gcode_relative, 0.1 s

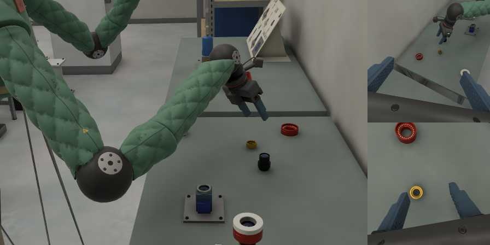R 796 -276 128, 49 3 -87, 37 -91 18, 65. L 700 181 460, 30 -82 -49, -92 -11 -38, 110. Camera 300 -1414 672, 21 88 -42, 97 -25 -3

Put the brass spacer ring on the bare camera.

T1 G91 G1 X4.2 Y4.6 Z-9.4 A-0.7 B0.5 C-0.3 S62.3
